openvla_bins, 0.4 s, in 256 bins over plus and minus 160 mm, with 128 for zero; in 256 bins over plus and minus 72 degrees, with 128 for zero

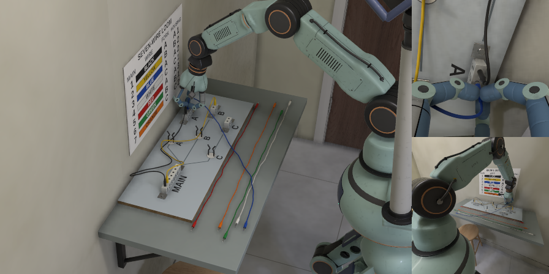R -62 -105 2104, -22 73 65, -80 -51 31, 3, tips 0 -10 132, 7 4 131, -7 8 133. Base. Camera 1254, 2 -79 -61

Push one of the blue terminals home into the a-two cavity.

128 136 133 128 128 128 12 128 128 128 128 128 128 128 128 128 128 128 128
